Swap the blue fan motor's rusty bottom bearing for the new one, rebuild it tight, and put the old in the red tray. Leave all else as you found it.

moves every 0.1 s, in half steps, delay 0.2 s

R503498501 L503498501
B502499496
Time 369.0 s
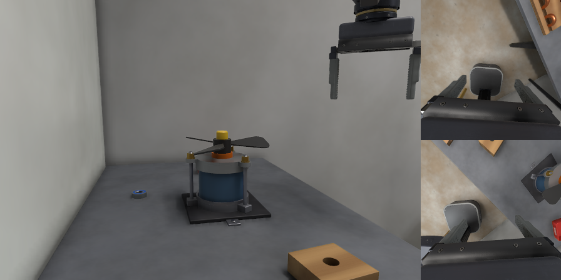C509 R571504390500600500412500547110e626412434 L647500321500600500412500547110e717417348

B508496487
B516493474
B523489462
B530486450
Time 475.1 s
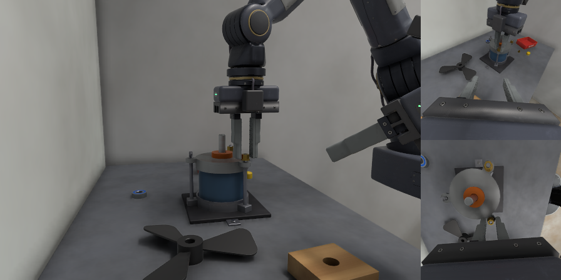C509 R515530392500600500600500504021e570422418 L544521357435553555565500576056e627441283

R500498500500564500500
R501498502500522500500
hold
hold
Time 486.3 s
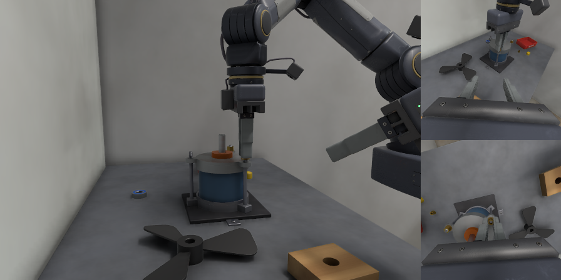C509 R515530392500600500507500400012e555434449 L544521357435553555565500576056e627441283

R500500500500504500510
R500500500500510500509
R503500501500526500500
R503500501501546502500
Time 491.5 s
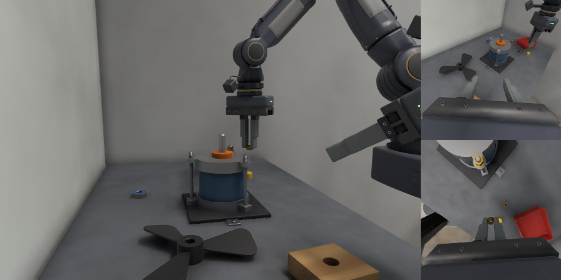C509 R523540445500600500424500565013e573423460 L544521357435553555565500576056e627441283

R502560499500548500500
R502540499500532500500
R502524499501520502500
R503516501501512502500
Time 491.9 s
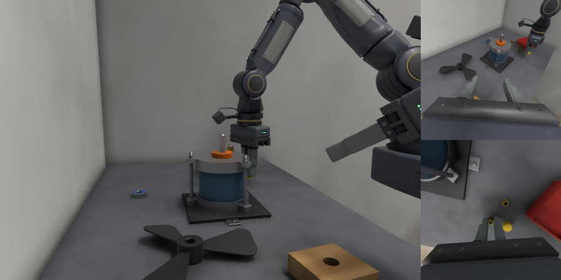C509 R524555445501600500454501589013e562430458 L544521357435553555565500576056e627441283

R502506499500506500500
hold
hold
R502498499500500500511
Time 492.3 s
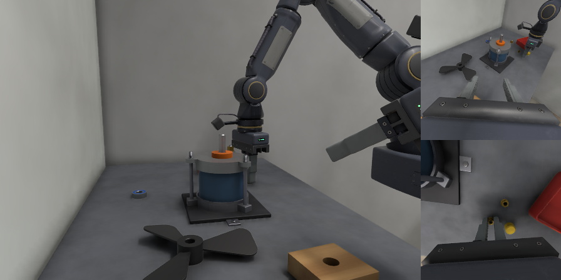C509 R524558445500600500460500592013e561431457 L544521357435553555565500576056e627441283

hold
hold
hold
hold
hold
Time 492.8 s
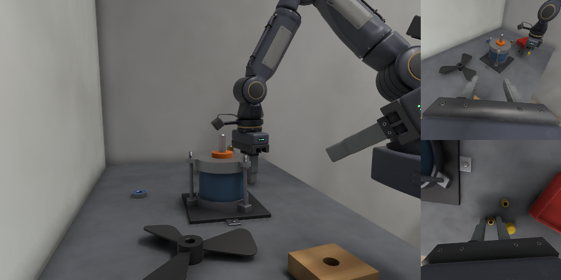C509 R524558445501600500460500592024e561431457 L544521357435553555565500576056e627441283

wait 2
R500476500500512500500
R500450500500528500500
R503428501501552502500
R504420500500576500500
R501416497500586500500
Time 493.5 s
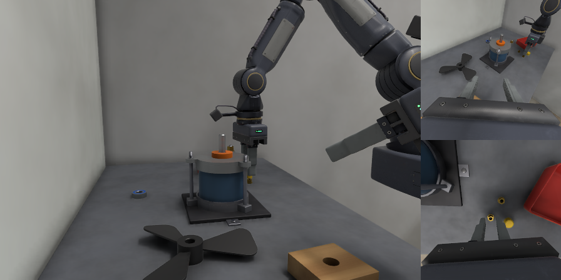C509 R524548445500600500480500598024e567425456 L544521357435553555565500576056e627441283

R498420495500588500500
R495432489500586500500
R491440480500588500500
R484454465500586500500
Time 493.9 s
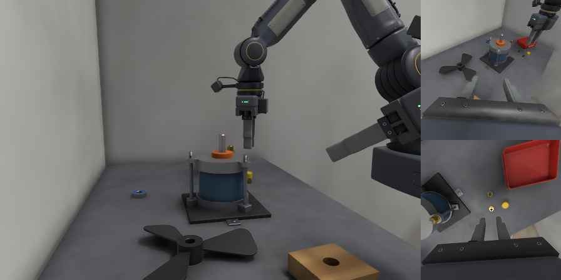C509 R523531444500600500545500589024e578418453 L544521357435553555565500576056e627441283

R477466453500588500500
R470480443500588500500
R467490436500586500500
R468496433500582500500
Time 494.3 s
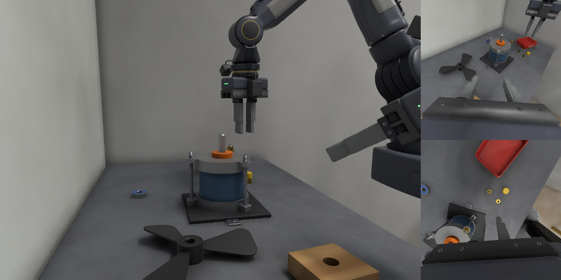C509 R518524434500600500590500543024e578417448 L544521357435553555565500576056e627441283

R469498435498576501500
R477500453499558503500
R486502473501540502500
R494508487500530500500
